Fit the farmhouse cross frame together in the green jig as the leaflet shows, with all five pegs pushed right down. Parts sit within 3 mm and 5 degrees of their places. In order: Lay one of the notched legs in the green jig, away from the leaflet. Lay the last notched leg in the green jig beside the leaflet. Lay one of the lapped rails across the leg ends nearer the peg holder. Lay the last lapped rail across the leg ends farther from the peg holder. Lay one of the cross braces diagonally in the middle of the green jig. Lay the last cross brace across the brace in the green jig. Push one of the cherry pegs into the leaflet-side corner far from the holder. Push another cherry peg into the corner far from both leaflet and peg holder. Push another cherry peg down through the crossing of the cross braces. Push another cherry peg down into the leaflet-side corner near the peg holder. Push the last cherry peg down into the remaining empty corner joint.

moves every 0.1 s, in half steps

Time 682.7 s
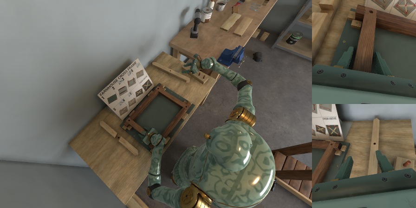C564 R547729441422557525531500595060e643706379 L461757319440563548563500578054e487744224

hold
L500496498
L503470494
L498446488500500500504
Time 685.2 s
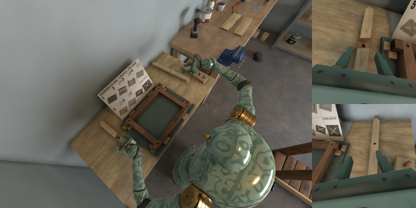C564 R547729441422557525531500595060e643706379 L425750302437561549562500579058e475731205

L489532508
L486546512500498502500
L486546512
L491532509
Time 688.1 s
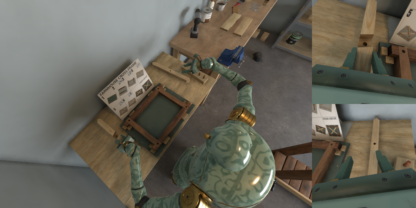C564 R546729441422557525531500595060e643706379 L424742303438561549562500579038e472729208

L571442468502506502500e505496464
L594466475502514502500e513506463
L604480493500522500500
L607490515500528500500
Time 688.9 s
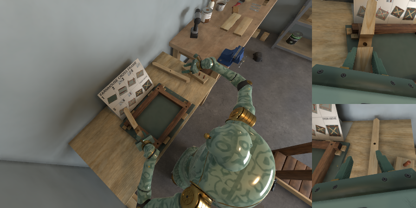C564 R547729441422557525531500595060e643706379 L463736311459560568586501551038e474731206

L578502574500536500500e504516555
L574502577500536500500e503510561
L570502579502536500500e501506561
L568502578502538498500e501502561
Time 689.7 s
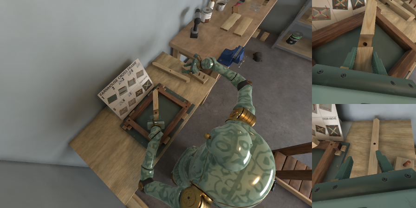C564 R547729441422557525531500595060e643706379 L490740343499561579600500501038e476732233

L520536527502512500500e514514514
L507526509
L502510502500502500500
hold
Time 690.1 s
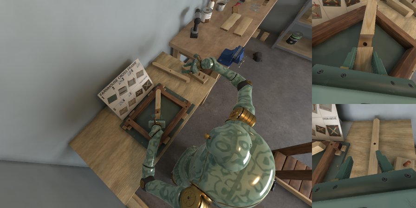C564 R547729441422557525531500595060e643706379 L492744346502561579600501497038e477734235

hold
L502506498
L503512496502498498500
L503516496
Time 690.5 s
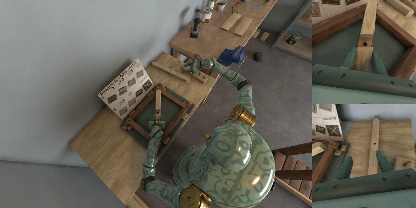C564 R547729441422557525531500595060e643706379 L492746346502561580600500498038e478734234

L500516498
L500518500
L502516498
L500508498
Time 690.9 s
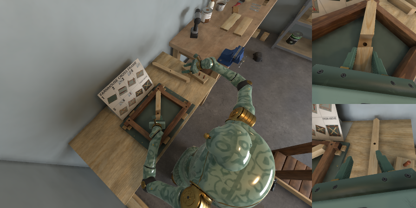C564 R546729441422557525531500595060e643706379 L492750346502561580600500497038e479736233

L500502498
hold
hold
R488522514500508498500 L500508498
R473548531498518498500 L502520498
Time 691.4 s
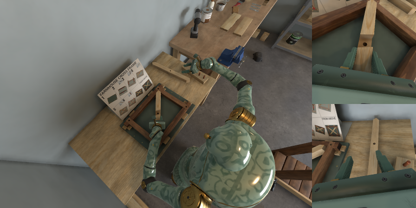C564 R546731442423558527533500594060e642707380 L492751346502561580600500497038e479736233

R459572545499528496500 L500528498
R457580550499532496500 L500526500500500500516
R459570545501528496500 L500516498
R469554534501522496500 L501502496
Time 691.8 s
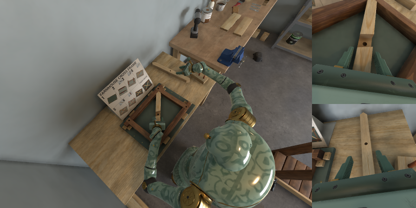C564 R537746452431560540550500586060e629716381 L492756346502561580600500497054e480738232

R483530518 L497472490500498500500e498498498
R495510505 L491448479500494500500
R500500500500502500500 L470442455500486500500
L447452432502476500500
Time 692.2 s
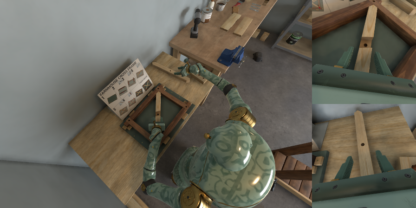C564 R535750454434561544555499584060e624719381 L489748341498561580600500502054e478736229

L431466417502470500503
L426474413502466500500e491492424
L424478412500466500500e495492424
L426478413500466500500
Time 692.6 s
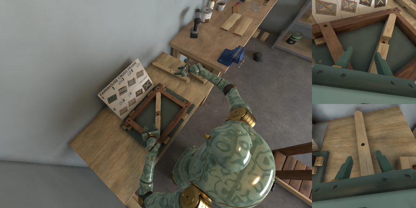C564 R535750454434561544555499583060e624719381 L474742323480560578597500525057e476734213

L424478410500466502500
L424478410502466502500
L424478410502464500500e500472427
L424478410500464500503e504470432
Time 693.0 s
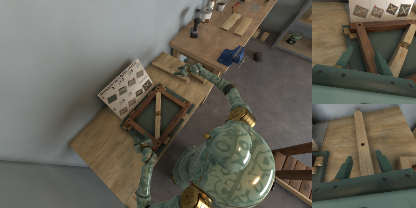C564 R535750454434561544555499583060e624719381 L459737305461558571588500548057e474728197

L424478408500466502500e504464432
L424478408500466502500
L424478406500464500500
L428478411502466500500
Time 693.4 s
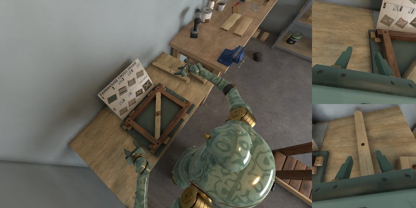C564 R535750454434561544555499583060e624719381 L443732286445558560574500568060e475719183

L440482425502472502500
L456486443500478502500
L476492468
L492496489
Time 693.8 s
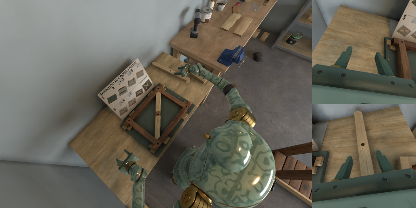C564 R535750454434561544555499583060e624719381 L434729274436557551562500578060e476711175

hold
hold
R491522505500500502500
R482544512498500502500
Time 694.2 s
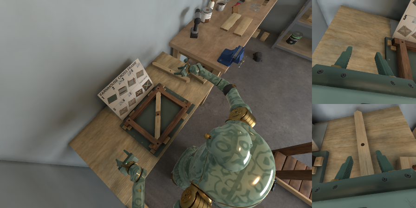C564 R535750454434561544555499583060e623719381 L433729273436557551562500578060e476711175

R480554511
R482544510
R491526505
hold
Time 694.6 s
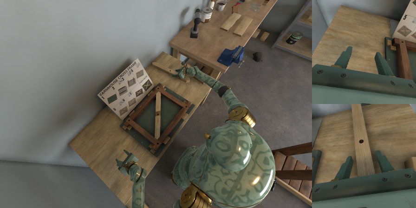C564 R531761457434561543555501583060e616723380 L433729273436557551562500578060e476711175

hold
R500498498500500500460
R500498500500500500460
R502498500500500500460
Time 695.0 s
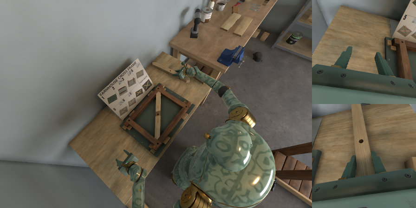C564 R531761457434561543555501583037e616723380 L433729273436557551562500578060e476711175

R502500500500500500490
R500500500500500500490
R500500500500500500490
hold
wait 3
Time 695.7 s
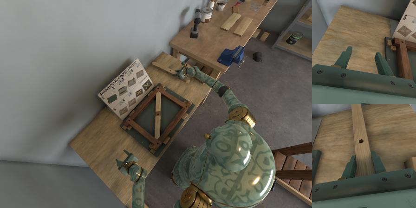C564 R531761457433561543555501584038e616723380 L433729273436557551562500578060e476711175

R500468500
R502436498
R506404489
R514400472502496502500
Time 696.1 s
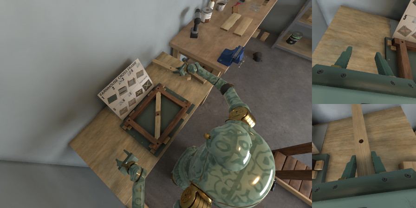C564 R531750456434562543555500583038e620718382 L433729274436557551562500578060e476711175

R526420443502494502500e569476498
R538448415500490502500
R537472396500486502500
R532478387500482502500 L500498498
